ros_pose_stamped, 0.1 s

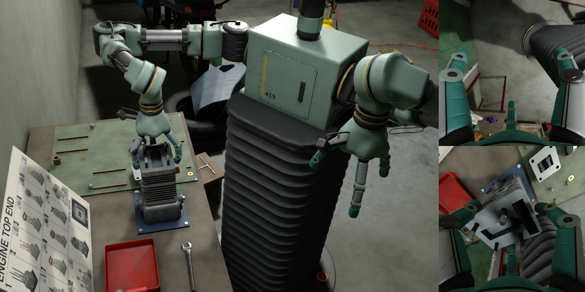R 395 -215 202, 0 2 -100, -99 12 0, 103, tips 0 -65 147, 46 25 148, -53 30 147. L 339 301 386, 0 0 -100, 0 -100 0, 142, tips 0 82 147, 71 -41 147, -71 -41 147. Base. Camera 993 471 971, -61 -47 -63, -63 77 3
right_pose: {position: {x: 0.3955, y: -0.2146, z: 0.2018}, orientation: {x: -0.663, y: 0.749, z: 0.006, w: 0.005}}
right_gripper: {position: 0.1034}
right_thumb: {thumb_x: 0.0000, thumb_y: -0.0653, thumb_z: 0.1467}
right_index: {index_x: 0.0464, index_y: 0.0249, index_z: 0.1476}
right_middle: {middle_x: -0.0532, middle_y: 0.0301, middle_z: 0.1472}
left_pose: {position: {x: 0.3389, y: 0.3011, z: 0.3862}, orientation: {x: 1.000, y: 0.001, z: -0.001, w: 0.001}}
left_gripper: {position: 0.1421}
left_thumb: {thumb_x: 0.0000, thumb_y: 0.0820, thumb_z: 0.1466}
left_index: {index_x: 0.0711, index_y: -0.0410, index_z: 0.1465}
left_middle: {middle_x: -0.0711, middle_y: -0.0410, middle_z: 0.1465}
base: {forward: 0.0000, left: 0.0000, turn_left: 0.000}

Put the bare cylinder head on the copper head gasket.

right_pose: {position: {x: 0.3947, y: -0.2139, z: 0.2357}, orientation: {x: -0.662, y: 0.749, z: 0.004, w: 0.000}}
right_gripper: {position: 0.1114}
right_thumb: {thumb_x: 0.0000, thumb_y: -0.0633, thumb_z: 0.1467}
right_index: {index_x: 0.0546, index_y: 0.0306, index_z: 0.1471}
right_middle: {middle_x: -0.0561, middle_y: 0.0316, middle_z: 0.1471}
left_pose: {position: {x: 0.3387, y: 0.3013, z: 0.3864}, orientation: {x: 1.000, y: 0.001, z: 0.000, w: 0.000}}
